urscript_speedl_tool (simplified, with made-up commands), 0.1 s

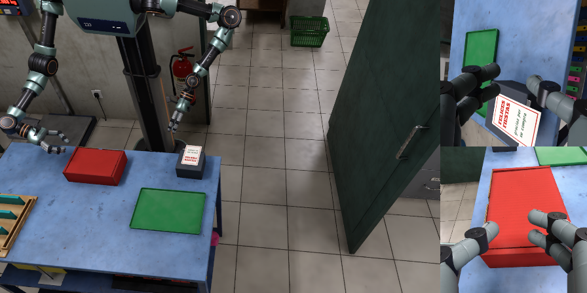R -729 1098 944, 88 47 -11, -12 1 -99, 29, tips 0 -24 145, 12 23 147, -12 22 146. L -237 1077 1016, -41 67 -61, -1 67 74, 26, tips 0 22 145, 12 -22 147, -12 -21 147. Base. Camera 1248, -1 77 64, 100 2 0

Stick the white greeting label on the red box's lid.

right: speedl(in_tool([0.000, 0.000, 0.000, 0.00, 0.00, 0.00]), a=5)
right: rq_move(195)
right: set_thumb([0.000, 0.000, 0.000])
right: set_index([0.000, 0.000, 0.000])
right: set_middle([0.000, 0.000, 0.000])
left: speedl(in_tool([-0.109, 0.042, -0.016, 0.28, -0.28, 0.14]), a=5)
left: rq_move(202)
left: set_thumb([0.000, 0.000, 0.000])
left: set_index([0.000, 0.000, 0.000])
left: set_middle([0.000, 0.000, 0.000])
set_base([0.000, 0.000, 0.00])
